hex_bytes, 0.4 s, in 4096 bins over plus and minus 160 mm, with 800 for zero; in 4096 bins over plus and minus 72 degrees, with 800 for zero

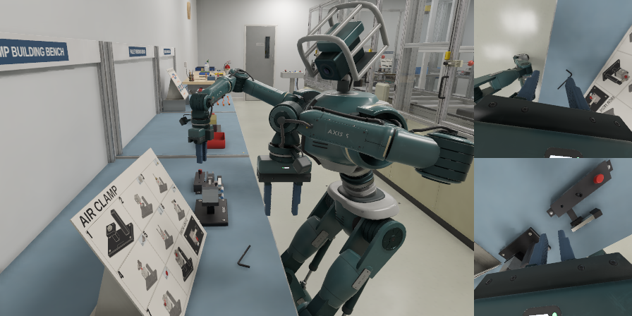R -128 378 1194, 0 100 0, 37 0 93, 21. L 101 337 693, -1 100 0, -100 -1 -5, 50. Base. Camera 517, 0 30 95, 100 0 0

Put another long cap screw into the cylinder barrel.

A29AEC9D97FE8085B6CFE8008008008008008008BD800800800
